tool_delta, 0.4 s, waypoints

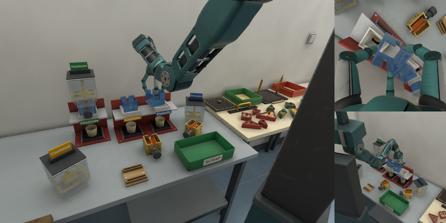R -45 365 843, 0 100 0, -80 0 -59, 75, tips 0 -42 152, 42 24 152, -41 24 152. Base. Camera 611, 2 49 87, 100 -4 0

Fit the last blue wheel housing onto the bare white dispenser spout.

R467449518501500524485t500506499i480492496m520493496 B500500500
